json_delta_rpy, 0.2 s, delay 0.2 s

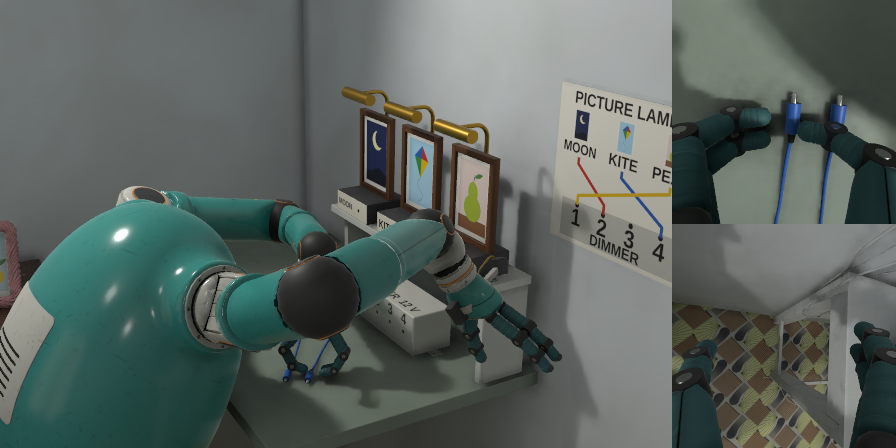R 422 -452 193, 47 -31 -83, 6 -92 38, 126, tips 0 -75 146, 12 74 147, -12 74 147. L 300 -63 8, -14 -16 -98, -78 62 1, 22, tips 0 20 129, 12 -19 130, -12 -19 130. Base. Camera -393 -1298 822, 48 81 -34, 86 -52 0

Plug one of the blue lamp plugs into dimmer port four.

{"left": {"position": {"x": 1.3, "y": -1.3, "z": -3.2}}}
